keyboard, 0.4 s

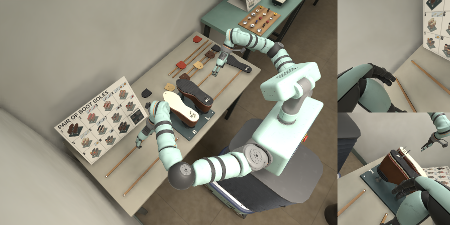R 284 965 794, 1 100 0, -64 0 -77, 66, tips 12 0 104, 18 79 106, 3 78 105. L -118 944 364, -2 100 2, 67 -1 74, 67, tips 13 0 105, 17 -79 105, 4 -79 106. Base. Camera 1158, 0 88 47, 100 1 0

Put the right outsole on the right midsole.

R> d41 f30 w49 e1 L> x1
